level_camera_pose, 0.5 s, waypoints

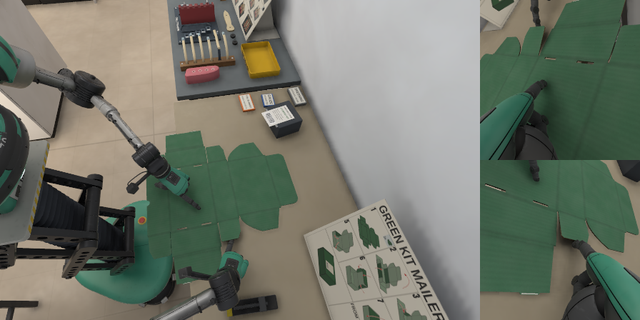R -25 825 76, -7 96 -26, 26 27 93, 96, tips 17 -31 114, 26 144 96, 6 40 64, -10 38 59, -21 38 55. L -217 841 344, -19 98 9, -89 -21 41, 96, tips 18 29 115, 26 -145 94, 5 -41 64, -10 -38 59, -21 -38 54. Base. Camera 1645, 2 86 51, 100 -2 0
R494706269493596474526527593096t500500500i500500500m500500500r500500500l500500500 L446710336481598509411479541096t500500500i500500500m500500500r500500500l500500500 B500500500

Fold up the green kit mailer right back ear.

R492695286493595469521532592096i502499502l501500500 L445711336479597510412477541096t499503498i504509510l501500501
